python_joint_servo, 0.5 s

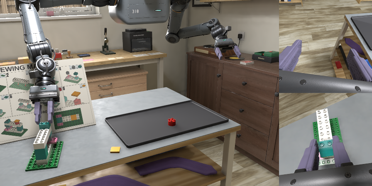R joints 67 87 -111 95 -2 -19 -77, 487 -605 114, 69 -19 -70, -27 -96 0, 30. L joints -43 9 55 135 -66 -6 -146, 296 394 202, 82 -27 -51, -34 -94 -5, 94. Torso joints 656. Base. Camera 1356 -631 471, -86 39 -32, 42 91 -3
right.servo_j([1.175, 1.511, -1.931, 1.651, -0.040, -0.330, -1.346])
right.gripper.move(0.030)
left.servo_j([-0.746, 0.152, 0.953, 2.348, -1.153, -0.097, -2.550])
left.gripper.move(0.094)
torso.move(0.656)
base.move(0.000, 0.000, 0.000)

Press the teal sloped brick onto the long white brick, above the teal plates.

right.servo_j([1.170, 1.508, -1.933, 1.647, -0.029, -0.326, -1.348])
right.gripper.move(0.041)
left.servo_j([-0.746, 0.153, 0.954, 2.349, -1.153, -0.097, -2.548])
